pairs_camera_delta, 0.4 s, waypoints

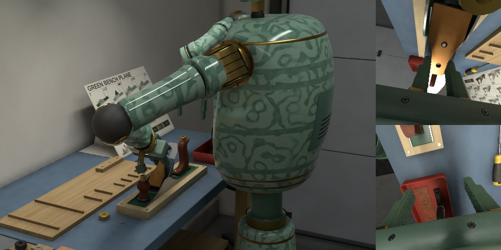R 12 -38 1948, -1 96 30, -90 -14 42, 80. L -82 115 1735, 32 48 82, -89 -14 43, 23. Base. Camera 1616, 0 -95 -30

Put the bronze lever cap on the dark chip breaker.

R: position x=+0 y=+0 z=+1 | L: position x=+4 y=+6 z=+10 rotation rx=-0.5 ry=-0.3 rz=-0.1 grip=-23 | base forward=+0 left=+0 turn_left=+0.0
